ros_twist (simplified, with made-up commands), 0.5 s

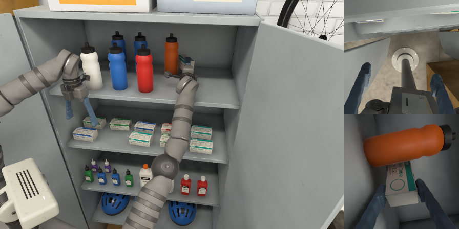R 867 -170 383, 94 34 0, 1 -3 100, 59. L 425 143 248, 0 0 -100, 0 -100 0, 124. Camera -138 -512 772, 78 33 -54, 39 -92 1

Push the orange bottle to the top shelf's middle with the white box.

right_twist: {linear: {x: -0.034, y: 0.050, z: 0.000}, angular: {x: 0.00, y: 0.00, z: 0.27}}
right_gripper: {position: 0.056}
left_twist: {linear: {x: 0.000, y: 0.000, z: 0.000}, angular: {x: 0.00, y: 0.00, z: 0.00}}
left_gripper: {position: 0.124}
